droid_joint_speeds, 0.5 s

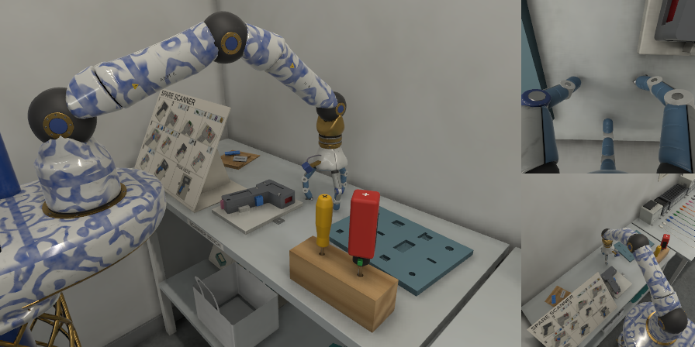R joints 22 63 11 68 -13 50 -71, 622 -169 821, 0 -1 -100, 47 88 0, 90, tips 0 -52 147, 46 26 147, -46 26 147. Torso joints 574. Base. Camera -73 -743 1303, 57 71 -42, 77 -64 -5

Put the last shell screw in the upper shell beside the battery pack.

[0.03, 0.06, 0.01, -0.18, 0.00, 0.12, -0.06, 0.37, 0.000, 0.000, 0.000, 0.000, 0.000, 0.000, 0.000, 0.000, 0.000, 0.000, 0.000, 0.000, 0.000]
